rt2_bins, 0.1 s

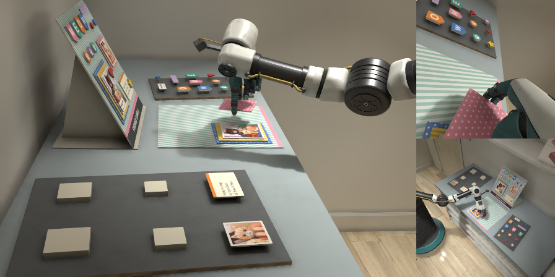R 401 -725 63, -1 0 -100, -51 -86 0, 84, tips 15 -3 124, 24 96 126, 6 97 125, -10 42 58, -22 41 53. Base. Camera 832 493 506, -25 -88 -39, -96 26 4

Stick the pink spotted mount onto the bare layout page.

0 128 128 128 128 128 128 70 128 128 128 128 128 128 128 128 128 128 128 128 128 128 128 117 115 133
